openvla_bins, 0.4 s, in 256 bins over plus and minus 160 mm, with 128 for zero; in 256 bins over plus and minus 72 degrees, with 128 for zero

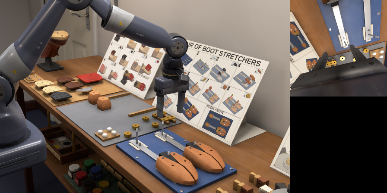R 84 50 1220, -4 94 34, -81 17 -56, 74. Base. Camera 577, 2 -93 -36

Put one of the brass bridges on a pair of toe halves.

129 116 199 130 129 126 172 128 128 128
